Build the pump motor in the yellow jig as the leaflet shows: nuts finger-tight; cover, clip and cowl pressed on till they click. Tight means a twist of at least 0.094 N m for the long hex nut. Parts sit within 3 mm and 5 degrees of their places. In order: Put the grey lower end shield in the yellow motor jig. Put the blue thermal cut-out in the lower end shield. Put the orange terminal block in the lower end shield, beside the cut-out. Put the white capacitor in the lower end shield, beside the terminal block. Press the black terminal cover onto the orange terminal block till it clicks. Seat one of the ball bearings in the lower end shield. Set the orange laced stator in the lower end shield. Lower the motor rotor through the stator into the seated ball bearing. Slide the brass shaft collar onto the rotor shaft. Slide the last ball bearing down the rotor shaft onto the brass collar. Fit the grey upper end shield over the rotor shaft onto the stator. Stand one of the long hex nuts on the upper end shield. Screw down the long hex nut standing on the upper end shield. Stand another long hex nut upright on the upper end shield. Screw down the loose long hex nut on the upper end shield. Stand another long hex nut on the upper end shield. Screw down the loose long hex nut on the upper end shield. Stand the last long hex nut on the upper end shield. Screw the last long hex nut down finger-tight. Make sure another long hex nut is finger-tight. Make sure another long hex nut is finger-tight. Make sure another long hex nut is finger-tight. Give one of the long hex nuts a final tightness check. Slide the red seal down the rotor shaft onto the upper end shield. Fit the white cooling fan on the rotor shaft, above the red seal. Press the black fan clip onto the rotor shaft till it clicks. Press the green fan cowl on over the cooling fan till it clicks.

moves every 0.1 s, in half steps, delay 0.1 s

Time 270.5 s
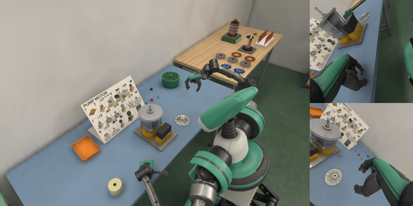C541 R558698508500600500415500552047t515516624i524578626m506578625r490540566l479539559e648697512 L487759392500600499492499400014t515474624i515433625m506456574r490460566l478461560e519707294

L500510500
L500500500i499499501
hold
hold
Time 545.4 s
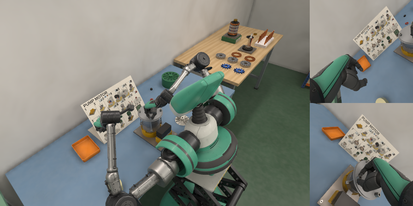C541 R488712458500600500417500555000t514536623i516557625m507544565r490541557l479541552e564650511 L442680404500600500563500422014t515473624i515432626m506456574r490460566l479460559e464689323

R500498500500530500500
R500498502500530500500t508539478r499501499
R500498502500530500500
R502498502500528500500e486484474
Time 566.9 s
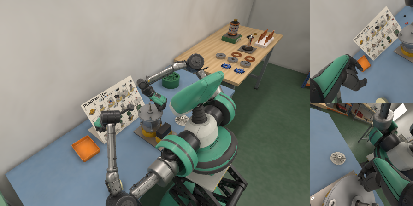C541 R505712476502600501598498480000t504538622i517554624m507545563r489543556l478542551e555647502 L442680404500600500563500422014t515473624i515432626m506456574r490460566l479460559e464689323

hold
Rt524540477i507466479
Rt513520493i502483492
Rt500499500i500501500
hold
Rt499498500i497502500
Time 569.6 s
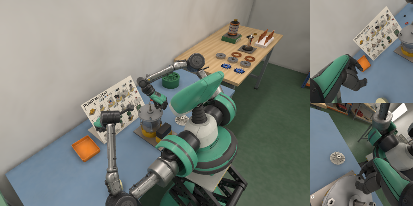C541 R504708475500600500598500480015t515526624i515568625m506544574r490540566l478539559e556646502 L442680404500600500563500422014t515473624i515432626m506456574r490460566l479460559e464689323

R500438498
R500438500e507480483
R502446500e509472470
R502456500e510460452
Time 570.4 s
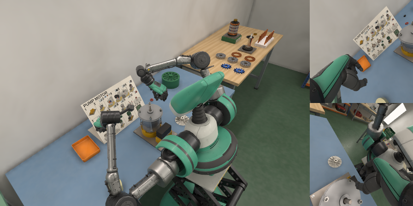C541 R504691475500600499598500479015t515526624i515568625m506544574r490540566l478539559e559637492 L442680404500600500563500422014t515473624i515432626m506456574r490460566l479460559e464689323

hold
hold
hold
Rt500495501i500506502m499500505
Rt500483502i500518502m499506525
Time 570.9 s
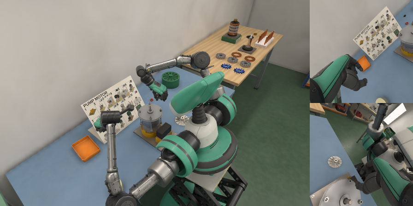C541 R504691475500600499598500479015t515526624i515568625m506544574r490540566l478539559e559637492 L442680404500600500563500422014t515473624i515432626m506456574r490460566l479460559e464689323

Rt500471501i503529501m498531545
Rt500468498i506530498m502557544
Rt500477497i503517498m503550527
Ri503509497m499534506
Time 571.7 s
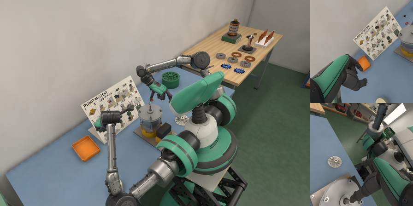C541 R504691475500600499598500479096t515488623i524606624m506606625r490540566l478539559e559637492 L442680404500600500563500422014t515473624i515432626m506456574r490460566l479460559e464689323

hold
R500504510502492500500t500507501i500494501m500497500e497492484
R498510523502484498500t500513501i500488501m500491500e497486470
R496518535502476498500t500515501i500486501m500488500e493492479
R493524544502470498500t500513500i500488500m500488500e490504500
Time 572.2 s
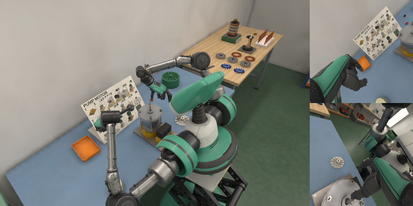C541 R504693478501600500599499486086t515497624i524596626m506600625r490540566l478539559e559636489 L442680404500600500562500422014t515473624i515432626m506456574r490460566l479460559e464689323

R490530550502464500500t500513500i500489500m500488500e491514518
R488532553500460500500t500514500i500489500m500488500e492520526
R488532553500460500500t500508500i500488500m500488500e493524532
R490532552502460500500t500505500i500495500m500488500e496528539
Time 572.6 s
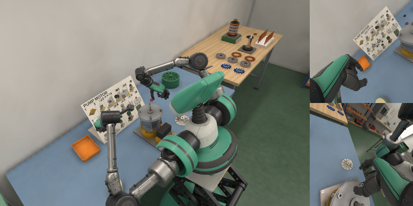C541 R502699488502600500599498512055t515514624i524582626m506585625r490540566l478539559e557638491 L442680404500600500562500422014t515473624i515432626m506456574r490460566l479460559e464689323

R490532552502460500500t500503500i500495500m500495500e498528541
R490532552500460500500m500496500
R488532553500460500500t500499500i500499500m500499500
R488532553502460500500t500506499i500496499m500495499r500500499
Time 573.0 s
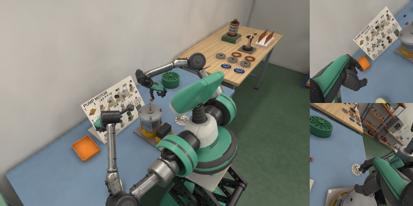C541 R499706499502600501592498540044t515517624i524575626m506577625r490540566l478539559e556643499 L442680404500600500563500422014t515473624i515432626m506456574r490460566l479460559e464689323

R488532553502460502500t500501500i500499500m500499500r499500500
R488534553502460502500t500506500i500497500m500498500r500500499
R490532552500460500500t500499500i500501500m500501500r500500501
R490532552500460500500t500499500i500501500m500501500e513508516
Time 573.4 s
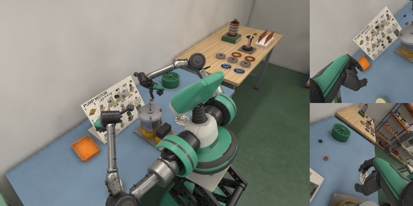C541 R497713510502600502577497564038t515521624i524573625m506574625r490540565l478539559e558646504 L442680404500600500563500422014t515473624i515432626m506456574r490460566l479460559e464689323

R488532553502460500500
R488532553502460502500
R488534553500460502500
R490534552500460502500
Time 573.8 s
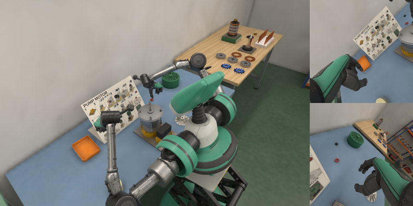C541 R494719521502600502556497583040t515519624i524574625m506575625r490540566l478539559e561649507 L442680404500600500563500422014t515473624i515432626m506456574r490460566l479460559e464689323

R490532552502460500500e524528535
R490532552502460500500e527536540
R488534553500460502500e531544544
R488534553500460502500e532540537
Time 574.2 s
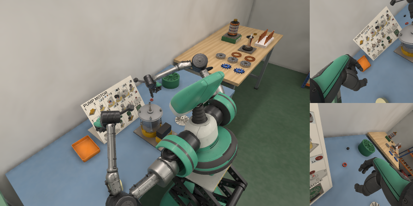C541 R492726532502600503530497595041t515519624i524574625m506575625r490540566l478539559e565654514 L442680404500600500563500422014t515473624i515432626m506456574r490460566l479460559e464689323

R491534554500460502500e532538533
R488532553502460502500e534542533
R488530553502460502500e533540529
R490534552500462502500e532538525
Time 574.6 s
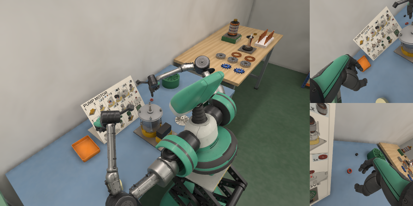C541 R490733543501600504502496600041t515519624i524575625m506575625r490540566l478539559e572662521 L442680404500600500563500422014t515473624i515432626m506456574r490460566l479460559e464689323

R491536554500462502500e534542525
R490544550500462502500e530546523
R494562539500468502500e521544519
R498576527501476504500
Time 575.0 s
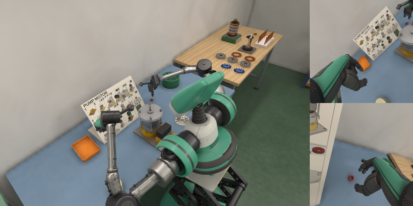C541 R487741553500600504475496597041t515519624i524575625m506575625r490540566l478539559e577671526 L442680404500600500563500422014t515473624i515432626m506456574r490460566l479460559e464689323

R502572512
R500550502500496502500e506536509
R502526498
hold
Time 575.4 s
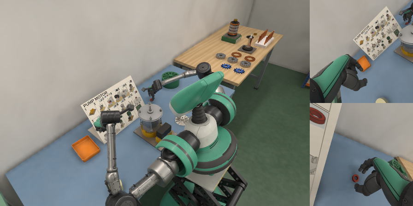C541 R487754556499600504467496594041t515519624i524575625m506575625r490540566l478539559e579679529 L442680404500600500563500422014t515473624i515432626m506456574r490460566l479460559e464689324

hold
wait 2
R498500500
R497502505
R497506505
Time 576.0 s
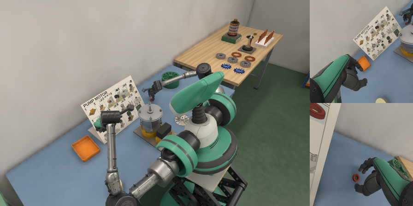C541 R488755556499600504467496594041t515519624i524575625m506575625r490540566l478539559e579680529 L442680404500600500563500422014t515473624i515432626m506456574r490460566l479460559e464689323

R497508505
R498510502
R500510502
R500512500
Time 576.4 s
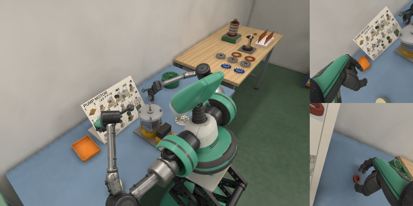C541 R487756557499600504467496594041t515519624i524575625m506575625r490540566l478539559e578681529 L442680404500600500563500422014t515473624i515432626m506456574r490460566l479460559e464689323

R500512500
R500512500
R500510500
R500510500
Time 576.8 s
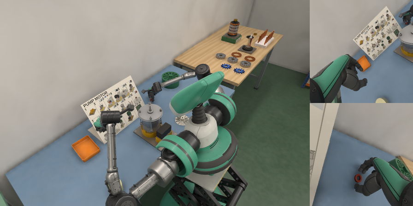C541 R487759557499600504467496594041t515519624i524575625m506575625r490540566l478539559e577682529 L442680404500600500563500422014t515473624i515432626m506456574r490460566l479460559e464689323

R500510500
R500500500
hold
R500500500
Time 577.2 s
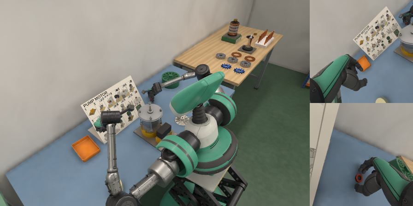C541 R487759557498600504467496594040t515520624i524575625m506575625r490540566l478539559e577682529 L442680404500600500563500422014t515473624i515432626m506456574r490460566l479460559e464689323

hold
hold
hold
R502500498t500503500i500497500m500497500
R501500496t500505500i500495500m500496500
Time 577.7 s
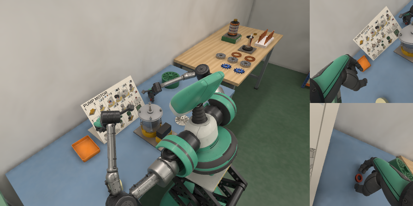C541 R487759557498600504467496594040t515519624i524574625m506575625r490540566l478539559e577682529 L442680404500600500563500422014t515473624i515432626m506456574r490460566l479460559e464689323

Ri500495500m500495500
Rt500504500i500495500m500496500
Rt500503500i500495500m500496500
Rt500503500i500495500m500496500
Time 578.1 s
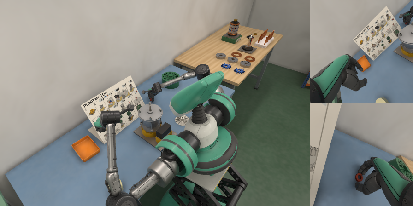C541 R487759556499600504467496594030t515524624i524568625m506569625r490540566l478539559e577682529 L442680404500600500563500422014t515473624i515432626m506456574r490460566l479460559e464689323

Rt500504500i500495500m500496500
Rt500504500i500495500m500496500
Rt500504500i500495500m500496500
Rt500499500i500500499m500495500
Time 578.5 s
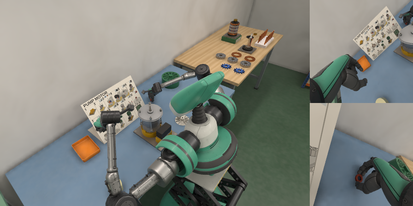C541 R487759556498600504467496594023t515526624i524563626m506565625r490540566l478539559e577682529 L442680404500600500563500422014t515473624i515432626m506456574r490460566l479460559e464689323

Rt500504499i500498499m500499499r500500499
Rt501508498i499496499m500498499r500500498l501500499
Rt501512497i499494499m500498498r500500497l501500497
Rt501509498i499496499r500500497
Rt501509498i499495499m500497499r500500497
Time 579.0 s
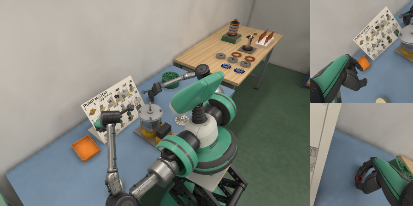C541 R487759556498600504467496594021t515527624i524562626m506564625r490540565l479539558e577682529 L442680404500600500563500422014t515473624i515432626m506456574r490460566l479460559e464689323

Rr500500497l500500498
R500498500r500500497l500500498
R500482500t501509498r500500497l500501498
R500460500i499495498r500501497l501501498
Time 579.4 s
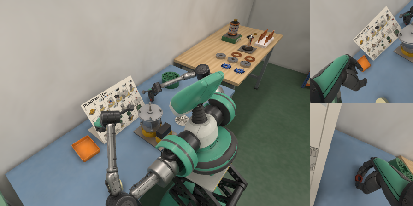C541 R487759556499600504467496594021t515527624i524562626m506564625r490540561l479540555e577682529 L442680404500600500563500422014t515473624i515432626m506456574r490460566l479460559e464689323

R500432500t501510498i499494498m500496499l500501498
R501414496500498500500r500501498l500501498
R500404478500492500500t501507499i500496499
R501406453500484500500t500504499i500497499r499502499
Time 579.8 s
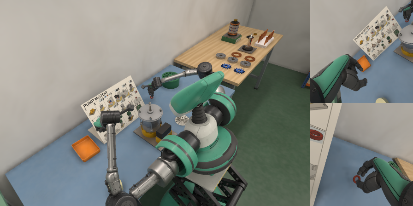C541 R487745556498600504466495594010t516534623i523558624m507561624r490541558l478541552e580678529 L442680404500600500562500422014t515473624i515432626m506456574r490460566l479460559e464689323

R501418431500474500500t500503500i500498500m500498500
R501434419500470500500t499496502i500501501m500500501r500499509l500498508e527468492
R501460443500478498500t500499502i501499501m500497501e515478493
R500486476498492498500t500501501i501498501m500497501
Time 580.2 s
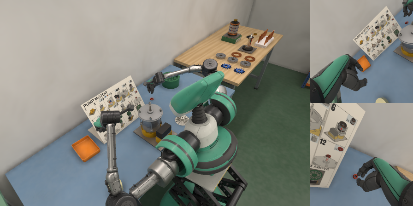C541 R487729542497600504451495587009t515535624i523557625m507560625r490541562l478540556e586672528 L442680404500600500562500422014t515473624i515432626m506456574r490460566l479460559e464689323

Rt500505500i500496500m500496500
Rt500505500i500495500m500495500
Rt500504500i500495500m500495500
Rt500501500i500499500m499500500
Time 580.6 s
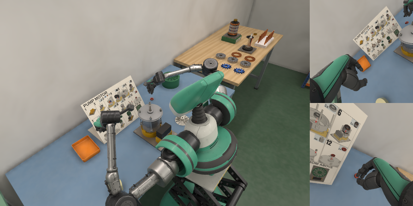C541 R487729541498600503449496586000t515538624i524553625m507555625r490540566l478539560e586671527 L442680404500600500562500422014t515473624i515432626m506456574r490460566l479460559e464689324

R501508506t500492500i500511500m500509500
R501520516500498500500t500486500i500517501m500515500
R501538528t500482500i500519500m500518500
R502552536500496500500t500486500i500514500m500514500
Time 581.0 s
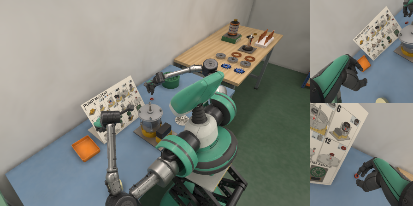C541 R487731543498600503449496586019t515530624i524564626m506564625r490540566l478539560e586672527 L442680404500600500563500422014t515473624i515432626m506456574r490460566l479460559e464689324

R501564546500496500500m500508500
R502570552500494502500i500504500
R502568550
R505562544502496500500
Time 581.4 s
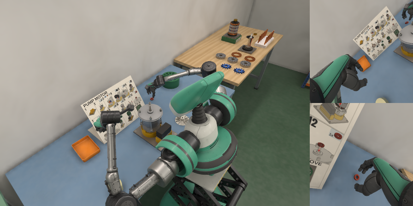C541 R487745552498600503446496584040t515519624i524574626m506575625r490540566l478539560e586677529 L442680404500600500563500422014t515473624i515432626m506456574r490460566l479460559e464689324

R505546532502496500500
R507532519
R506518509
hold
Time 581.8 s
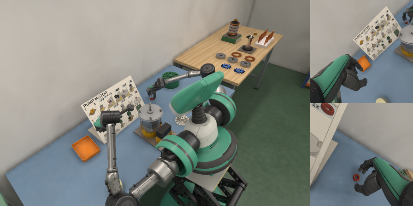C541 R488754558498600503444496583041t515519624i524575626m506575625r490540566l478539560e586682530 L442680404500600500563500422014t515473624i515432626m506456574r490460566l479460559e464689324

hold
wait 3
R498502502
R495504505
R493506507
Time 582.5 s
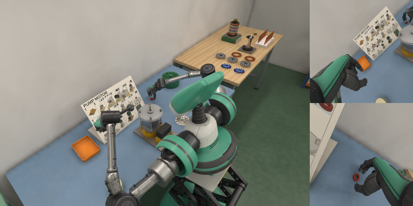C541 R488754558498600504444496583041t515519624i524575626m506575625r490540566l478539560e586683530 L442680404500600500563500422014t515473624i515432626m506456574r490460566l479460559e464689324

R495508505
R498510502e492498499
R500510500
R500510500
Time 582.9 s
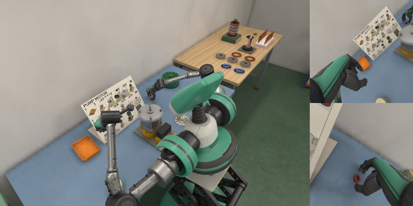C541 R487756559498600503444496583041t515519624i524575626m506575625r490540566l478539560e584683530 L442680404500600500563500422014t515473624i515432626m506456574r490460566l479460559e464689324

R502512500
R500512500
R500510500
R500510500
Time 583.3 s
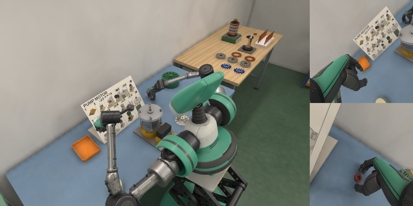C541 R487759560498600504444496583041t515519624i524575626m506575625r490540566l478539560e584683530 L442680404500600500562500422014t515473624i515432626m506456574r490460566l479460559e464689324

R502510500
R500500500
hold
Rt500499500
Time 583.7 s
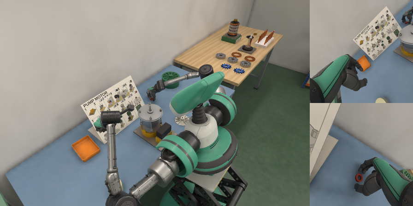C541 R487759559498600503444496583040t515519624i524575626m506575625r490540566l478539560e583684530 L442680404500600500563500422014t515473624i515432626m506456574r490460566l479460559e464689323

hold
hold
hold
R502500498t500503500i500496500m500497500
R502502498498500500500t500505500i500494500m500495500
